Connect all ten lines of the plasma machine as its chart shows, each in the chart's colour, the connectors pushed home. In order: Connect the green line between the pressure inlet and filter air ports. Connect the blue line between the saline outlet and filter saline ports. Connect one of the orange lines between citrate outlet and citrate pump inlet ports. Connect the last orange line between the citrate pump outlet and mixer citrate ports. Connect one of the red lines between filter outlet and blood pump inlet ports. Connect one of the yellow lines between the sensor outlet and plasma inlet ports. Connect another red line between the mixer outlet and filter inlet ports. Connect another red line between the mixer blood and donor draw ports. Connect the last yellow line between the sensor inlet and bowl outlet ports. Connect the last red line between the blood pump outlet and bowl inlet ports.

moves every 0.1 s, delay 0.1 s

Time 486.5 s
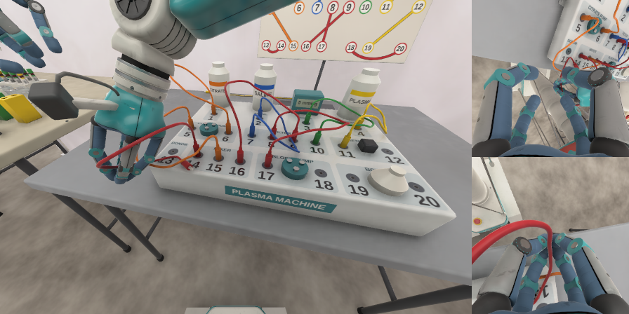C540 R456544290458584465448510585002t500492624i507500624m500508624r494500625e547476295 L428508317543590508550469581042t500527623i528500624m500472623r472500623e367440254 E500541

R502475501t500513492i482500489m500482489r519500489
R502474501t500528479i464500467m500463467r539500467
R501473501t500537462i456500440m500455441r548500439
R502473501t500537460i456500437m500456438r547500434
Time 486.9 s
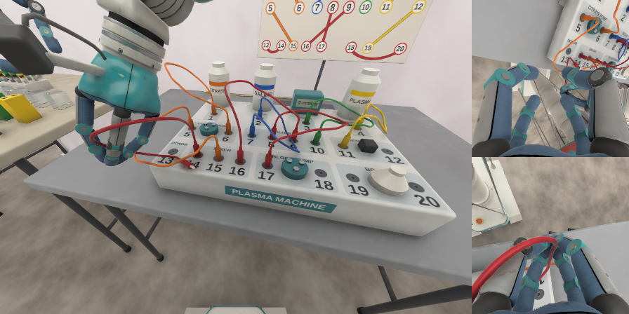C540 R457534291458584465448510585000t500494624i505500624m500507624r495500625e549470296 L428508317543590508550469581042t500527623i528500624m500472623r472500623e367440254 E500541

R502472501501499500500
R503471502504498500500i457500438
R505470504507497501500t500535462m500457439
R506469505510496502500e510472500
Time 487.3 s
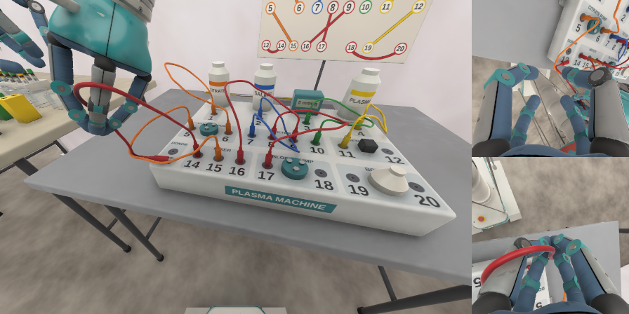C540 R458523292459585467447508585000t500495623i504500623m500505623r496500625e551462297 L428508317543590508550469581042t500527623i528500624m500472623r472500623e367440254 E500541

R507468506513495502500e509470499
R508467506514494502500e511469497
R508468506514494503500
R509470507514494503500
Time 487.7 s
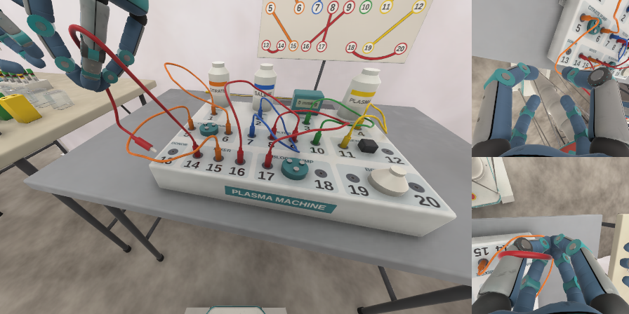C540 R461510296458588479441490580000t500495623i504500623m500505623r496500625e555450297 L428508317543590508550469581042t500527623i528500624m500472623r472500623e367440254 E500541

R510475509515494502500
R511482510516494502500
R512486511516494502500
R512488511515494502500
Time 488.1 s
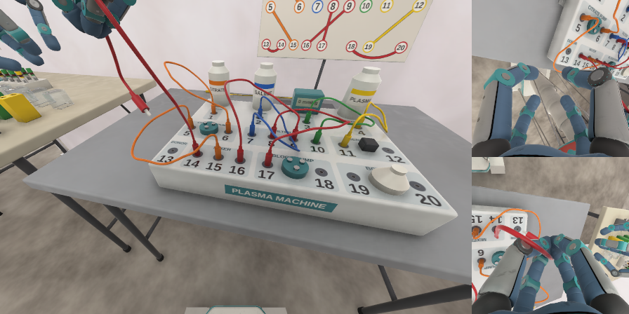C540 R465499300454589495435470570000t500495623i504500623m500505623r496500625e562440295 L428507317543590508550469581042t500527623i528500624m500472623r472500623e367440254 E500541

R510490509513495502500
R507493506509496501500
R504496503505498501500
hold
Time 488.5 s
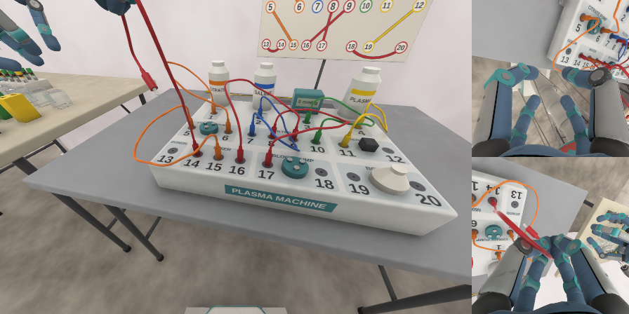C540 R470495305451587508431456557000t500495623i504500623m500505623r496500625e567435294 L428507317543590508550469581042t500527623i528500624m500472623r472500623e367440254 E500541

hold
hold
hold
L503499501499502498500
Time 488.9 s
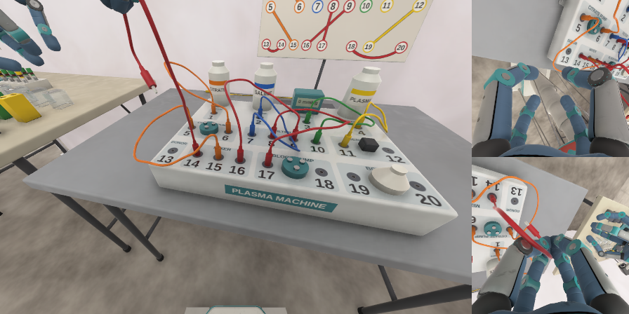C540 R470495305451587510431454556000t500495623i504500623m500505623r496500625e568435294 L428507317543590508550469581042t500527623i528500624m500472623r472500623e367440254 E500541

L505499503498505495500
L508501504497508492500
L511501505497511489500
L513501506496512488500
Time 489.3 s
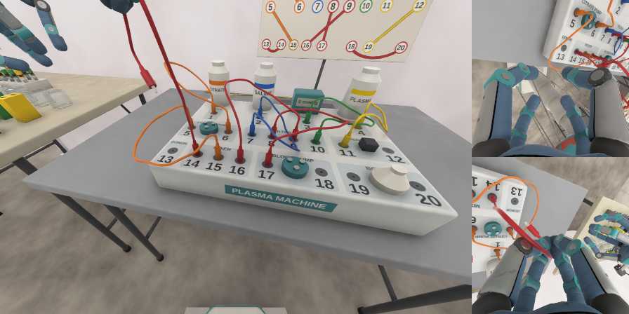C540 R470495305451587510431455556000t500495623i504500623m500505623r496500625e568435294 L430508318549587502553468578042t500527623i528500624m500472623r472500623e367442257 E500541

L513501507496512487500
L513501507496512487500
L513501506496512488500
L513501506496512488500
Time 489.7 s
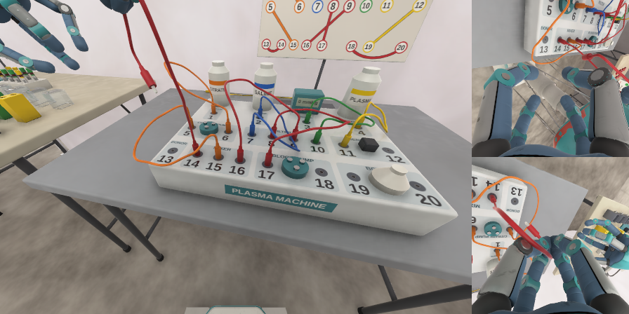C540 R470495305451587510431455556000t500495623i504500623m500505623r496500625e568435294 L436508321564576486560462570042t500527623i528500624m500472623r472500623e371448266 E500541

L513501506496512487500
L513501506496512487500
L513501506496512488500
L514501506496512488500
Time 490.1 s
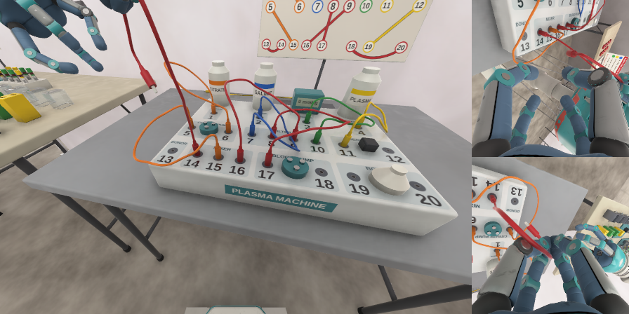C540 R470495305451587510431455556000t500495623i504500623m500505623r496500625e568435294 L442509324573561469565454561042t500527623i528500624m500472623r472500623e377457275 E500541

L514501506496512488500
L514501506496513488500
L514501506497512488500
L516503503497509490500
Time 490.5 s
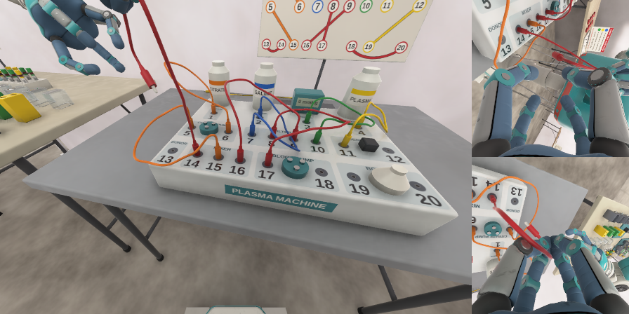C540 R470495305451587510431455556000t500495623i504500623m500505623r496500625e568435294 L448510326575545451566445551042t500527623i528500624m500472623r472500623e388467285 E500541

L519503498498506493500
L520505491499503497500e508504504
L521507486t500497500i497500500m500503500r503500500e499499499
L519507485t500490497i485500495m500514495r513500496
